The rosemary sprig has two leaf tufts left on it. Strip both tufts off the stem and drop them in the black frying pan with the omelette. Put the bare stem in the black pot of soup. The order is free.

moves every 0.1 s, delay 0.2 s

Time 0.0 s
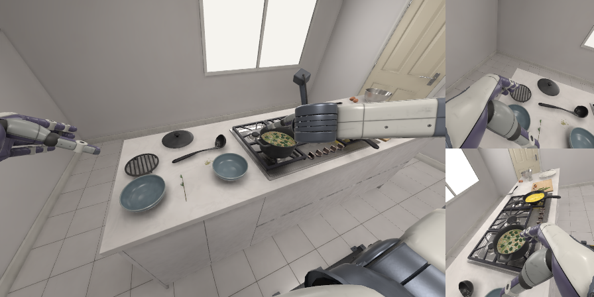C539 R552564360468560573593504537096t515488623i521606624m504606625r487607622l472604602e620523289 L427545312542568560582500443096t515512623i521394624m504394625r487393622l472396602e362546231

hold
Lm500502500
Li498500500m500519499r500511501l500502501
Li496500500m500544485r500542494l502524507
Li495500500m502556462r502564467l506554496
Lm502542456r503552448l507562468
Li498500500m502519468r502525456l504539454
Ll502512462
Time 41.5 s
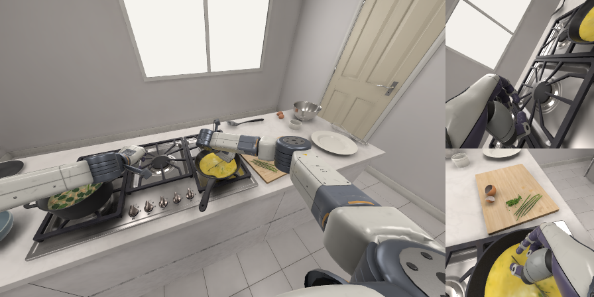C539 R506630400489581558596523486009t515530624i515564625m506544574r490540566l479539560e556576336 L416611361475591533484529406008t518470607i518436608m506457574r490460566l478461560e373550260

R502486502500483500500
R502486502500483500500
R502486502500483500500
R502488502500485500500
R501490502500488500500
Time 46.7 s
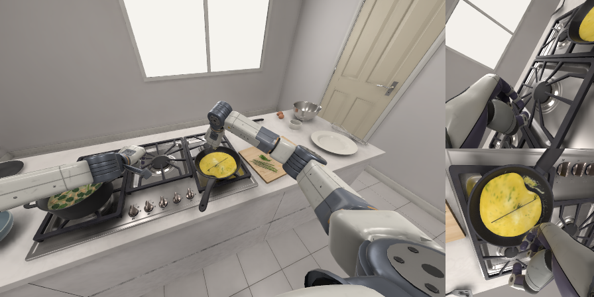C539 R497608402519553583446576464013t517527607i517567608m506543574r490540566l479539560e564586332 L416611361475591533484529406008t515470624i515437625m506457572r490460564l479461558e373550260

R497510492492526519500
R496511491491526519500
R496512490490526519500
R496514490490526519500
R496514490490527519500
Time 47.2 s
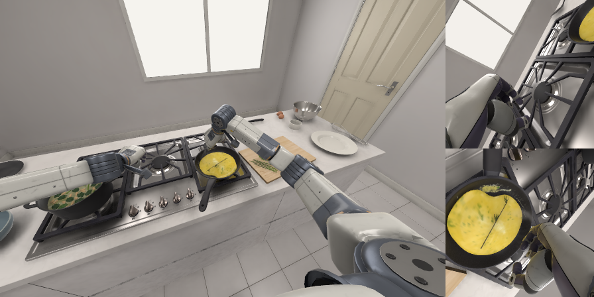C539 R496614397531573561413547488013t517527607i518567608m506543574r490540566l479539560e563594329 L416611361475591533484529406012t515473624i515434625m506457574r490460566l479461560e373550260

R495514489490526518500
R494515488489526518500
R494516488488526518500
R494517488488526518500
R494517488487526518500
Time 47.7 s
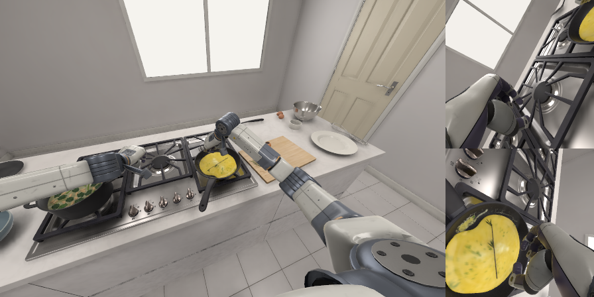C539 R493623390526591531405518526013t517527607i518567608m506543574r490540566l479539560e562603323 L415611361475591533484529406012t515473624i515434625m506457574r490460566l479461560e373550260

R493517487487525517500
R494515489489523515500e494522482
R495513491491519512500e485525479
R496510493493514509500e478525478
R497508494495509506500e478521481
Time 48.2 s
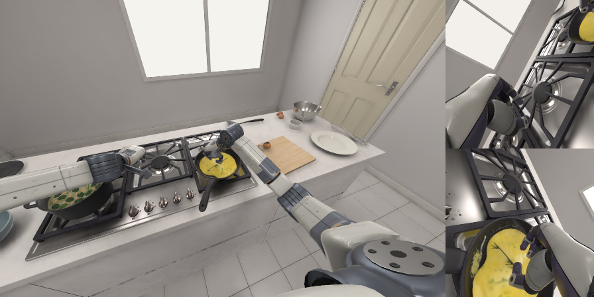C539 R489631383506600505421502561013t517527607i518567608m506543574r490540566l479539560e559615314 L415611361475591533484529406012t515473624i515434625m506457574r490460566l479461560e373550260

R499504497497505503500e486511489
hold
hold
hold
R499507503
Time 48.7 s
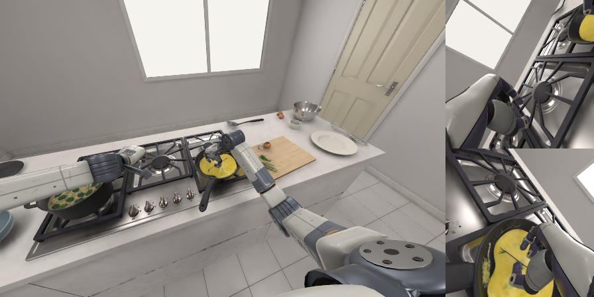C539 R489633381500600499426500568013t517527607i518567608m506543574r490540566l479539560e553621309 L415611361475591533484529406012t515473624i515434625m506457574r490460566l479461560e373550260

R499514506
R499519505
R500518502
R500515500
R500510499
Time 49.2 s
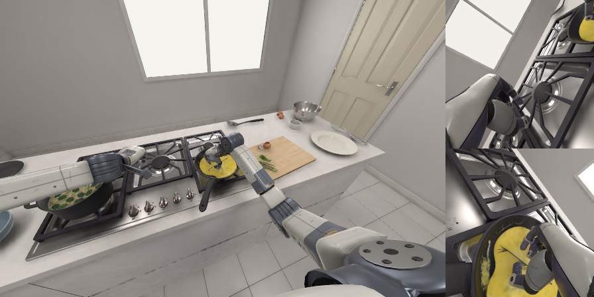C539 R488639383500600499426501568013t517527607i518567608m506543574r490540566l479539560e553622308 L416612361475591533484529406012t515473624i515434625m506457574r490460566l479461560e373550260

R502505498
R504502496
R505500495
R506500495
R506500496
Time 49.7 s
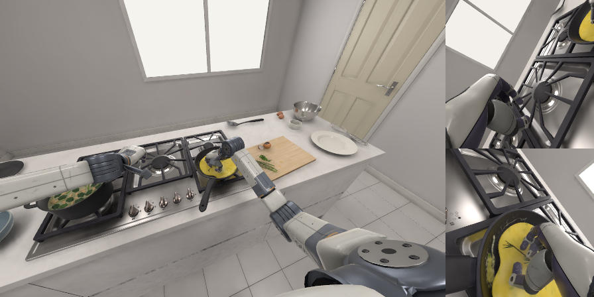C539 R490642382500600500426500568013t517527607i518567608m506543574r490540566l479539560e555623306 L416611361475591533484529406012t515473624i515434625m506457574r490460566l479461560e373550260

R505500496
R504500496
R504500496
hold
R501500499
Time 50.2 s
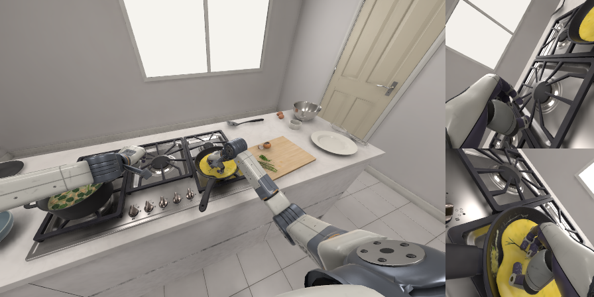C539 R492642380500600500426500568013t517527607i518567608m506543574r490540566l479539560e557624305 L416611361475591533484529406012t515473624i515434625m506457574r490460566l479461560e373550260

hold
hold
hold
hold
hold
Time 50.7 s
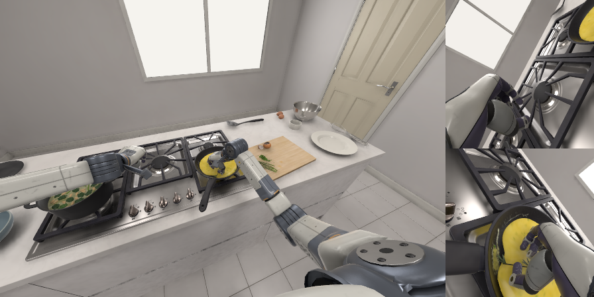C539 R492642379500600500426500568013t517527607i518567608m506543574r490540566l479539560e557624304 L415611361475591533484529406012t515473624i515434625m506457574r490460566l479461560e373550260

R500495500t500502499i500499499
R501489501i500498499m500500498r500500498l500500498
R503485505501498500500i500499500m500501500r499500500l501500500
R507485510500496500500i500499500m500500498r500500498l500500499
R513490519500492500500t500501500i500499500m500500498r500500498l500500498
R519497527500490500500m500500497r500500497
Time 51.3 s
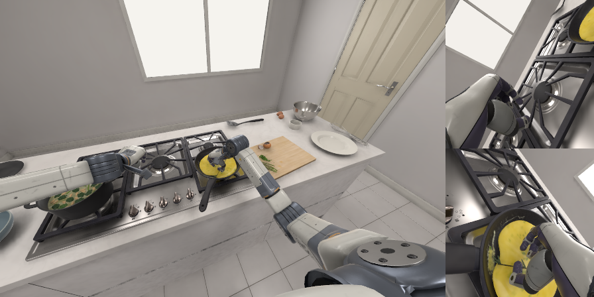C539 R494637381500600500425500566011t517529606i518565607m506544573r490540565l479539559e557622307 L416611361475591533484529406012t515473624i515434625m506457574r490460566l479461560e373550260

R521502531500488500500m500500502r500500501l500500501
R520504530500489500500t500501500i500499500m500500501r500500501l501500501
R517506525500491500500m500500503r500500502l501500502
R512508519500493500500i500499500m500500499r500500499l501500500
R508508513t501500500i500500501m500500502r500500501l500500501
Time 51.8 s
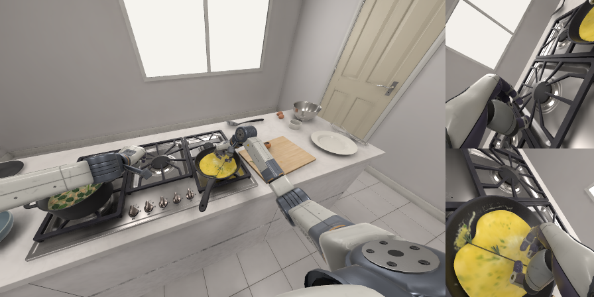C539 R502637394500600500414500552009t517530606i518564607m506543573r490540565l479539558e559615314 L415611361475591533484529406012t515473624i515434625m506457574r490460566l479461560e373550260

R505507509501498500500t501501500i500499500m500500499r499500500l500500499
R503505504t501500500m500500502r500500502l500500501
R501501502m500500501r500500501
R500500500500500500500
hold
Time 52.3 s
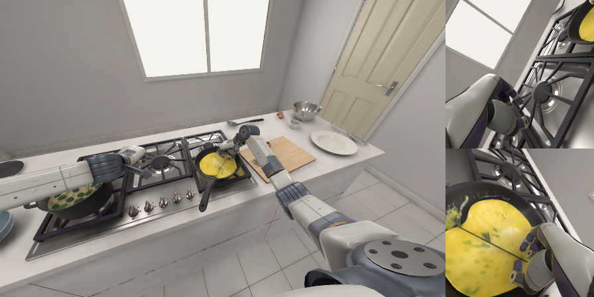C539 R506640399500600500412500547008t518530606i518564607m506543574r490540566l479539559e559611318 L416611361475591533484529406012t515473624i515434625m506457574r490460566l479461560e373550260

hold
R499501501500498500500
R498503501500496500500
R496504501500494500500
R496504501500493500500
R497505501500495500500
R499506501
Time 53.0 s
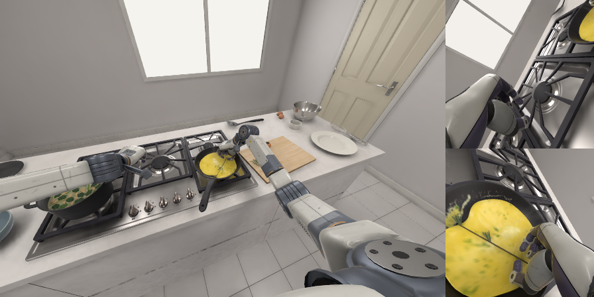C539 R505642399500600500409500541008t518530606i518563607m506543574r490540566l479539560e558610319 L415611361475591533484529406012t515473624i515434625m506457574r490460566l479461560e373550260

R500506500
R500506500
R500506500
R500505500
R500504500
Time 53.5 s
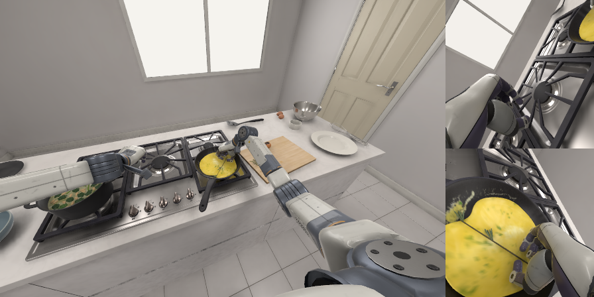C539 R504645400500600500408500538008t518530606i518563607m506543574r490540566l479539560e557610319 L415611361475591533484529406012t515473624i515434625m506457574r490460566l479461560e373550260

Ri500500501
R500500500t499500501
hold
Ri500501501
hold
